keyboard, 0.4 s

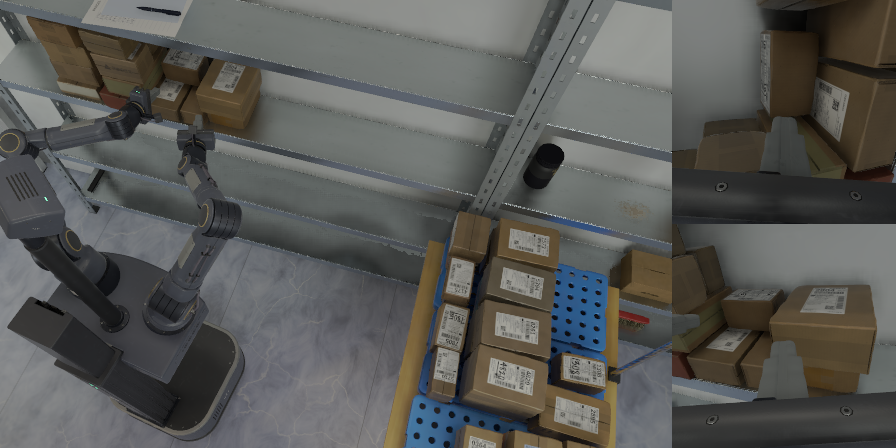R -412 1360 1135, -7 16 99, 100 3 7, 0. L -579 1383 1272, 26 31 91, -13 95 -29, 0. Base. Camera 2583, 2 87 49, 100 -2 0

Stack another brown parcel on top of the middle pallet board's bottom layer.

R> d1 L> d27 f2 w94 q1 l1
